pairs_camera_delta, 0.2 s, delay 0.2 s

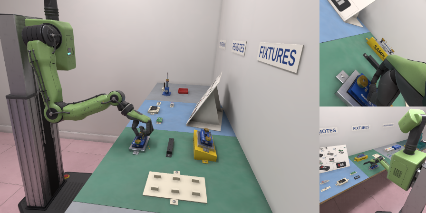R -70 143 977, 9 99 11, 99 -9 -6, 0, tips 17 37 106, 19 52 108, 7 44 71, -10 40 64. Base. Camera 475, 4 -95 -31

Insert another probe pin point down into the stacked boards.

position x=+0 y=+0 z=+0 thumb thumb_x=+0 thumb_y=+0 thumb_z=-1 index index_x=+0 index_y=+0 index_z=+0 middle middle_x=+0 middle_y=+0 middle_z=+0 ring ring_x=+0 ring_y=+0 ring_z=+0
